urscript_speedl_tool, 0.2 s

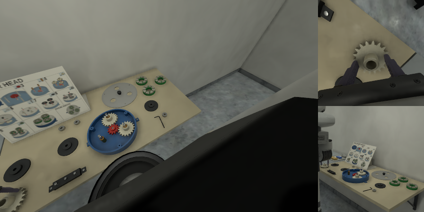R -615 569 -45, -1 100 0, -18 0 -98, 66. Base. Camera 604, 0 79 61, 100 0 0

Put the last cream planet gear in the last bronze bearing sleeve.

speedl(in_tool([0.000, 0.000, 0.000, 0.00, 0.00, 0.00]), a=5)
rq_move(194)
set_base([0.000, 0.000, 0.00])
